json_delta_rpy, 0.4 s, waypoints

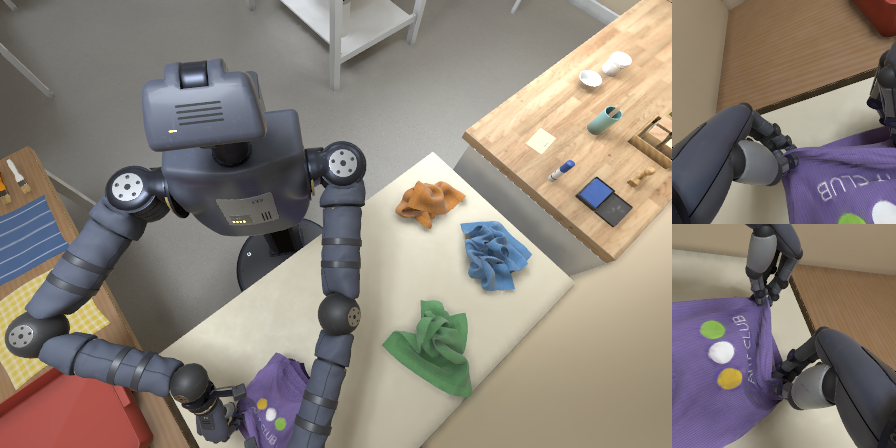R 561 -114 899, -6 24 -97, 98 -16 -10, 2, tips 12 40 124, 22 54 127, 3 58 127, -13 47 122, -28 49 109. L 685 -54 900, -20 -4 -98, -67 73 11, 0, tips 19 -41 124, 23 -56 127, 4 -52 124, -12 -47 122, -27 -49 110. Base. Camera 466 136 1839, -38 8 -92, 16 99 2

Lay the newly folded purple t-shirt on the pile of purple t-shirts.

{"right": {"position": {"x": 1.9, "y": -2.8, "z": -6.4}, "rotation": {"roll": 1.3, "pitch": 1.7, "yaw": -3.0}, "grip": 0.00, "thumb": {"thumb_x": 8.1, "thumb_y": 37.4, "thumb_z": -19.6}, "index": {"index_x": -2.4, "index_y": -23.1, "index_z": -10.9}, "middle": {"middle_x": 1.9, "middle_y": -14.1, "middle_z": -6.9}, "ring": {"ring_x": 0.2, "ring_y": 0.5, "ring_z": -0.8}, "little": {"little_x": 0.1, "little_y": 0.0, "little_z": 0.0}}, "left": {"position": {"x": 4.2, "y": -5.7, "z": -4.0}, "rotation": {"roll": 1.2, "pitch": 0.8, "yaw": -0.5}, "grip": 0.01, "thumb": {"thumb_x": 0.5, "thumb_y": -33.8, "thumb_z": -19.0}, "index": {"index_x": -4.0, "index_y": 25.0, "index_z": -11.3}, "middle": {"middle_x": 0.5, "middle_y": 8.1, "middle_z": -4.4}, "little": {"little_x": 0.1, "little_y": 0.0, "little_z": 0.0}}}
